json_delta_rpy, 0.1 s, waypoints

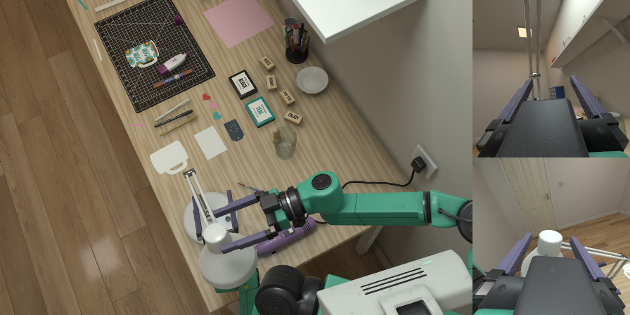R 161 354 442, -56 81 -18, 82 50 -29, 80. L 283 452 242, 76 35 55, 44 -90 -4, 80. Camera -66 151 1423, 36 21 -91, 31 -95 -10

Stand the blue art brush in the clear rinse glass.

{"right": {"position": {"x": 34.7, "y": -33.4, "z": 3.2}, "rotation": {"roll": -4.5, "pitch": -13.7, "yaw": 1.6}}, "left": {"position": {"x": 53.9, "y": -33.9, "z": -104.0}, "rotation": {"roll": -21.0, "pitch": 37.5, "yaw": -18.0}}}
